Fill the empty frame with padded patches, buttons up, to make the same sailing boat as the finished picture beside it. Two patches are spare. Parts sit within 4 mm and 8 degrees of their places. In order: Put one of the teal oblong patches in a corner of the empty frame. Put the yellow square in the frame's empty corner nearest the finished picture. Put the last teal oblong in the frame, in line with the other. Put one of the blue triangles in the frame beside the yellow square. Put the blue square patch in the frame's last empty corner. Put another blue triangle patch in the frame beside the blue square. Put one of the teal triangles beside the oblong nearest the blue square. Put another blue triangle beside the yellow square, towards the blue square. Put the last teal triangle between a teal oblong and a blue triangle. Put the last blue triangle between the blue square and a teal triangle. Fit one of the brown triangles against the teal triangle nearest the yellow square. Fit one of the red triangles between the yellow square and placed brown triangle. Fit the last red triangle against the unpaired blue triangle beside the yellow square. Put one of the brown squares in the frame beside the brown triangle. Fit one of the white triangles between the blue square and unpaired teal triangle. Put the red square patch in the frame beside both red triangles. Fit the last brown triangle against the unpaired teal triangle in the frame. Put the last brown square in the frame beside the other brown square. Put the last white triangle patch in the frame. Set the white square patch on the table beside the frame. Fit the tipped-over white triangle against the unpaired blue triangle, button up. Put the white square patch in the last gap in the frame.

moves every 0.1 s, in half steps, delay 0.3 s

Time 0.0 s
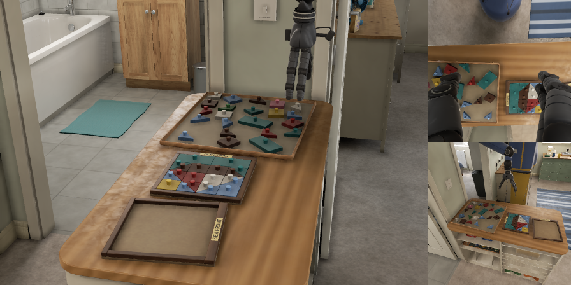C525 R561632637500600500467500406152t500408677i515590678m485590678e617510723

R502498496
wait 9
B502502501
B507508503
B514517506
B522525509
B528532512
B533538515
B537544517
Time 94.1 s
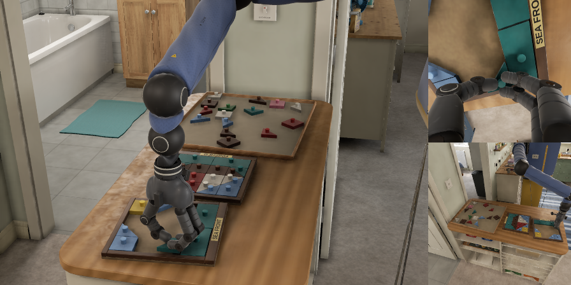C525 R474688520500600500587500452002t500486658i515512660m485510660e510560609

R500510496
hold
hold
R498508498
R498510498t500499500i500501500m500502500
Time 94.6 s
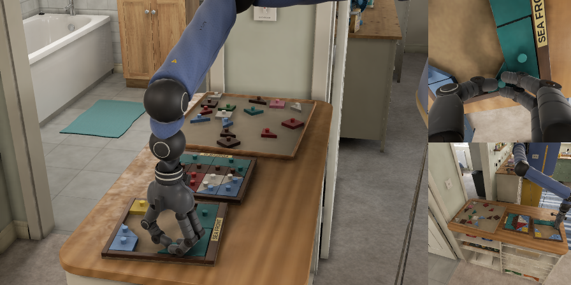C525 R474690520499600500587501452002t500486658i515511660m485510659e510561608

R498510498t500495501i500506501m500508501
R498508498t500492502i500510501m500512501
R498500498t500492502i500510501m500511501
R498490500t500492501i500509501m500509500
R498478502t500496500i500504500m500503500
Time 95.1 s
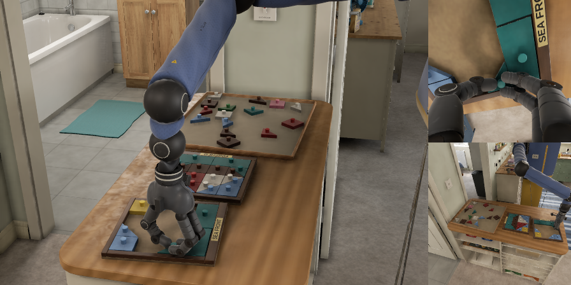C525 R474690519499600500587500452010t500482658i515515659m485515659e510561608

R498468506t500499499i500501500
R497468524500504498500t500501499i500499500m500499500
R498474546500508498500t500501500
R501484578500512500500t500501500e510474601
R504492602500514500500e517474621
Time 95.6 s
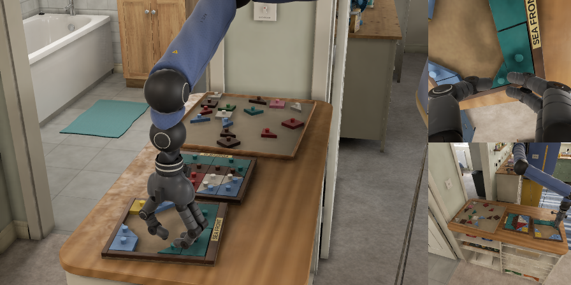C525 R474683522500600500587500451024t500476658i515522660m485522660e510557612

R503498620500518498500
R502502628500520498500
R504506630500520498500
R504504632500518498500
R504504632502518498500e554484632
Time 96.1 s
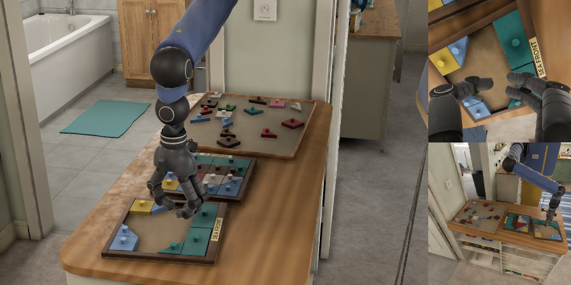C525 R476680551499600500579501438023t500477658i515522660m485522660e515553639

R504504632502520500500e557480627
R504504630502520500500
R504504630500520498500
R502504630500520498500
R502504632500520500500e577488613
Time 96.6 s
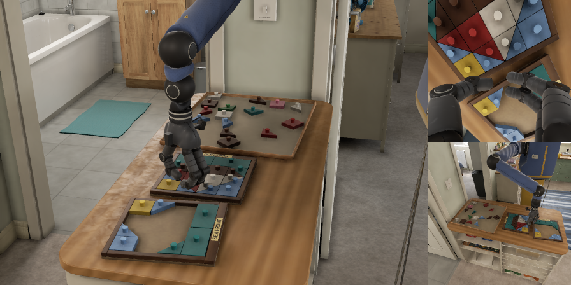C525 R478680587499600500566501425023t500477658i515522660m485522660e527551669

R502502632502520500500
R504502630502518498500
R506504630500518498500
R504502630500520500500e590496592
R504502632502520500500e585490582
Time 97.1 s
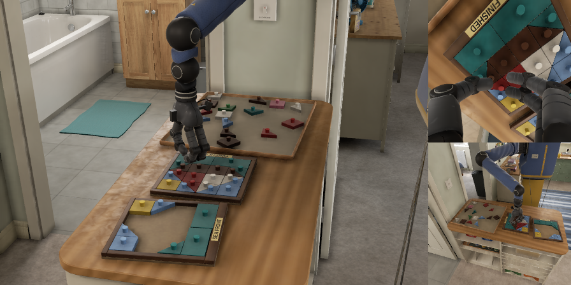C525 R480680624500600500551500414023t500477658i515522660m485522660e544549693

R504502632502520500500e585494576
R504502630502520500500e585504572
R504502630502520500500e581504564
R504504632500520500500e576502555
R502502632500520500500
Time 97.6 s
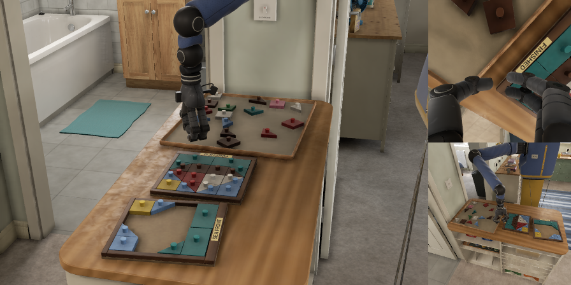C525 R482680661500600500534500406023t500477658i515522660m485522660e562548710

R502504630502520500500
R505508626502518500500
R503504618502516500500
R503506604502516500500e539508526
R503508578502512500500e527506519
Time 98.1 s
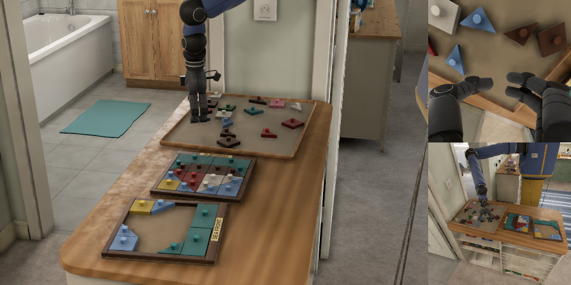C525 R484680697500600500516500401023t500477658i515522660m485522660e577548720

R502508554502508500500e521512515
R499508530502506500500e512510511
R499514512
hold
R498506498
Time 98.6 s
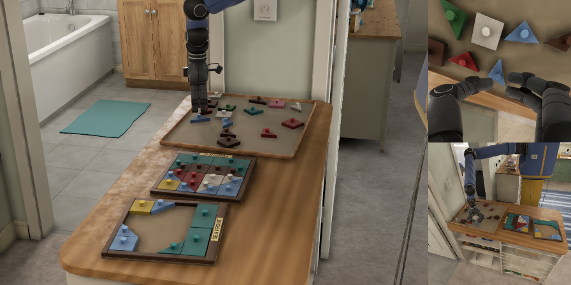C525 R485682718500600500506500400022t500477658i515522660m485522660e581549722

hold
hold
hold
hold
hold
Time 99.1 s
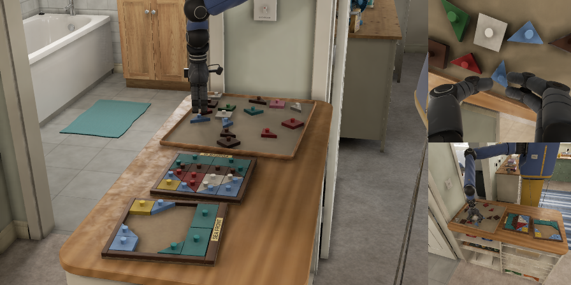C525 R485683718500600501505500400022t500477658i515522660m485522660e581549722

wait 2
R496510496t500504500i500495500m500495500
R496520496
R496528496t500504500i500495500m500495500
R498532498t500503500i500495500m500495500
R498528498t500503500i500495500m500495500
R496518498t500503500i500495500m500495500
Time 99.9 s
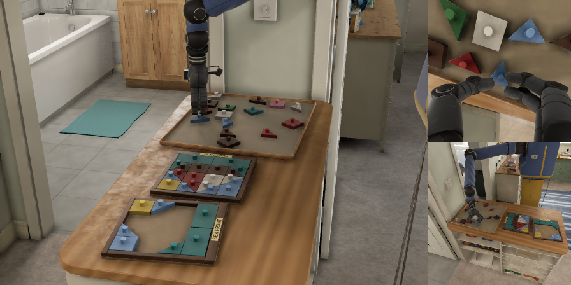C525 R485685718500600501505501400015t500480658i515518660m485518660e580551722

R496510496t500504500i500495500m500495500
Rt500504500i500495500m500495500
Rt500499500i500501500m500495500
Rt500500499i500500499m500500499
R498506498t500502499i500499499m500501499
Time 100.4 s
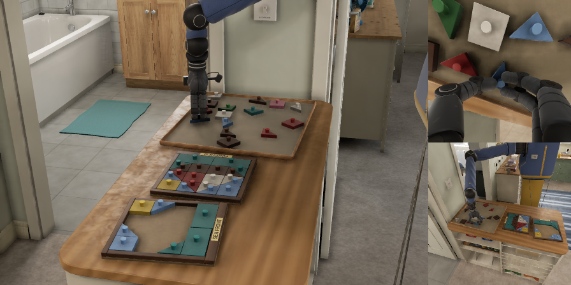C525 R484690718500600501505501400004t500485659i515511660m485511660e579553721

Rt500502499
Rt500502499i500498500m500499500
Rm500499500
hold
R498494496
R498484496
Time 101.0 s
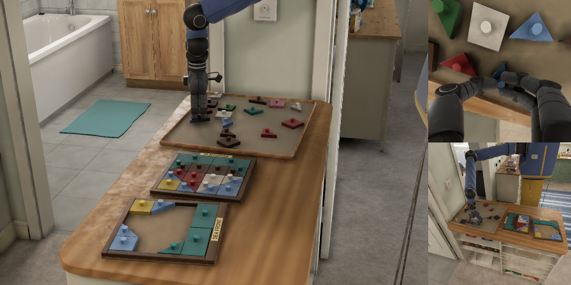C525 R484690718500600500505500400003t500485658i515511659m485509659e579553721

R498472496
R496464490
R493464472500498500500
R488472449
R479480421500496498500
